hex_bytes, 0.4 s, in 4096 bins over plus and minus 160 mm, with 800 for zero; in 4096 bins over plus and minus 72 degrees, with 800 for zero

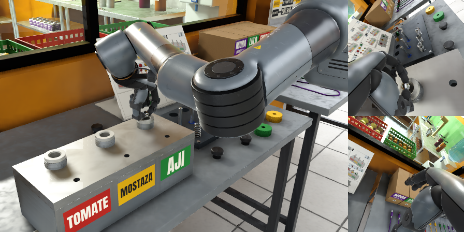R 348 77 1351, 0 100 -1, -49 1 87, 96, tips 17 -13 122, 29 106 123, 6 107 125, -18 107 121. L -67 395 824, 0 100 0, -39 0 -92, 4, tips 17 -32 108, 25 -60 109, 6 -44 71, -13 -40 63. Base. Camera 543, 1 43 90, 100 -3 0

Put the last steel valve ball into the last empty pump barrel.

8008008008008008000008008008008008008008008008008008008007FF8007F5800800800E857FF8368027FF7BD809800800800800800800800800800
